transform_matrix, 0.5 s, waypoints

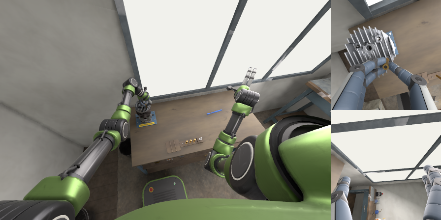R 548 -615 535, 77 -64 0, 0 0 100, 126, tips 0 -87 139, 12 86 140, -12 85 140. L 706 13 274, 12 -2 -99, -41 -91 -3, 4, tips 0 14 145, 12 -8 146, -12 -7 146. Base. Camera 106 -17 1029, 56 -12 -82, -22 -98 0
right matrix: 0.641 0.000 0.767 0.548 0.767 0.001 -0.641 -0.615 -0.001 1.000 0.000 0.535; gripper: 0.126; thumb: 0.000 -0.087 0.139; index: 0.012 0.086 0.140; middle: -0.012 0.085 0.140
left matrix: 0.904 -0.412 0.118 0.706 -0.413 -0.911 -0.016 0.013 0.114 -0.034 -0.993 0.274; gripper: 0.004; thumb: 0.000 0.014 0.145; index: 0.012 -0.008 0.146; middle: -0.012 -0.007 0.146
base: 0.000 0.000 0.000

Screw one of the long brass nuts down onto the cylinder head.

right matrix: 0.641 0.000 0.767 0.548 0.767 0.000 -0.641 -0.615 0.000 1.000 0.000 0.535; index: 0.012 0.087 0.139; middle: -0.012 0.086 0.139
left matrix: -0.056 -0.963 0.264 0.704 -0.996 0.036 -0.080 0.014 0.067 -0.268 -0.961 0.274; gripper: 0.000; thumb: 0.000 0.003 0.141; index: 0.012 0.002 0.142; middle: -0.012 0.000 0.144
